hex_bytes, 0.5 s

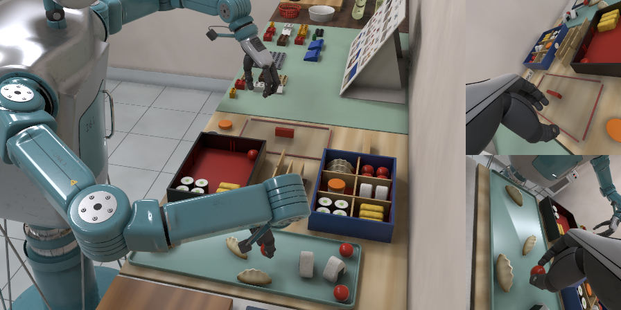R 54 730 782, 19 98 9, -45 0 89, 10, tips 15 29 125, 15 64 126, 6 44 68. L 65 679 1337, 0 100 0, -72 0 69, 40, tips 15 -20 124, 21 -74 125, 4 -74 125. Base. Camera 1590, 0 55 83, 100 1 0

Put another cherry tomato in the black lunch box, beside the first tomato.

5F5C5971B8297F48E3FFF80080080080080080080080080080080080080080080095E800800800800800800800800800800800800
